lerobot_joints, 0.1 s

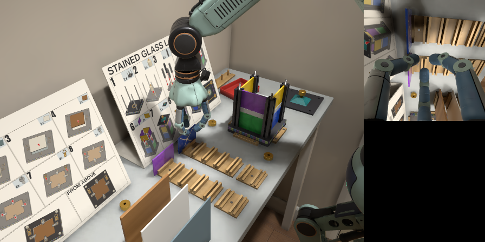R joints -21 26 96 -6 50 -120, 463 176 896, -1 -2 -100, -82 57 -1, 20, tips 0 -18 147, 15 9 147, -15 9 147. Torso joints 216. Base. Camera 158 774 1396, 39 -71 -58, -89 -46 -3
{"j1.pos": -20.8, "j2.pos": 25.6, "j3.pos": 95.6, "j4.pos": -6.0, "j5.pos": 50.5, "j6.pos": -120.5, "grip.pos": 14, "thumb_x.pos": 0.0, "thumb_y.pos": -18.1, "thumb_z.pos": 146.5, "index_x.pos": 15.3, "index_y.pos": 8.8, "index_z.pos": 146.5, "middle_x.pos": -15.4, "middle_y.pos": 9.0, "middle_z.pos": 146.7, "t1.pos": 216.0, "forward.pos": 0.0, "left.pos": 0.0, "turn_left.pos": 0.0}

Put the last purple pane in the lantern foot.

{"j1.pos": -23.1, "j2.pos": 31.9, "j3.pos": 87.3, "j4.pos": -5.5, "j5.pos": 51.9, "j6.pos": -133.2, "grip.pos": 14, "thumb_x.pos": 0.0, "thumb_y.pos": -18.5, "thumb_z.pos": 146.5, "index_x.pos": 15.1, "index_y.pos": 8.6, "index_z.pos": 146.4, "middle_x.pos": -15.5, "middle_y.pos": 9.0, "middle_z.pos": 146.6, "t1.pos": 216.0, "forward.pos": 0.0, "left.pos": 0.1, "turn_left.pos": 0.0}
